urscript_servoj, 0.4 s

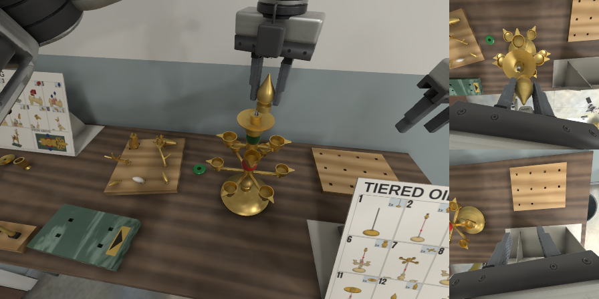R joints 120 65 -107 103 -80 89 28, 453 -319 312, 17 3 -98, 15 -99 0, 48. L joints 111 8 -87 78 -70 100 55, 430 -20 365, 0 0 -100, -30 -95 0, 31. Torso joints 454. Base. Head 8 45. Camera 121 11 529, 70 10 -71, 14 -99 0
servoj([2.0918, 1.1259, -1.8614, 1.7945, -1.3990, 1.5476, 0.4966]) # right
rq_move(144) # right
servoj([1.9453, 0.1367, -1.5190, 1.3599, -1.2267, 1.7456, 0.9598]) # left
rq_move(183) # left
set_torso([0.454])
set_base([0.000, 0.000, 0.0000])
set_head([0.1394, 0.7868])

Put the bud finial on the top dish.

servoj([1.9557, 0.1413, -1.5412, 1.3562, -1.2149, 1.7318, 1.1622]) # left
rq_move(206) # left
set_base([0.000, 0.000, -0.0001])
